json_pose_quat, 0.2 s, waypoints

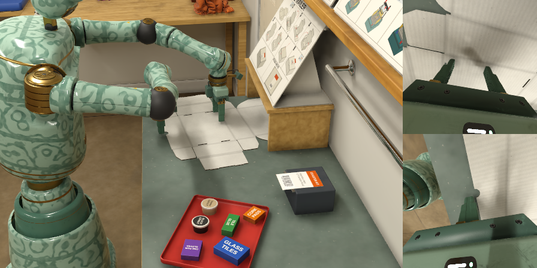R 417 16 25, -1 2 -100, 100 9 -1, 0. L 635 103 22, 0 -1 -100, 9 -100 1, 68. Base. Camera 337 -1616 933, 12 86 -50, 99 -15 -3
{"right": {"position": [0.417, 0.016, 0.025], "rotation": [0.009, -0.675, -0.738, -0.004], "gripper": 0.000}, "left": {"position": [0.635, 0.103, 0.022], "rotation": [0.004, 0.999, 0.046, 0.000], "gripper": 0.068}, "base": [0.000, 0.000, 0.000]}

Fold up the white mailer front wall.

{"right": {"position": [0.417, 0.016, 0.022]}, "left": {"position": [0.635, 0.103, 0.013], "rotation": [0.004, 0.999, 0.046, 0.001]}}
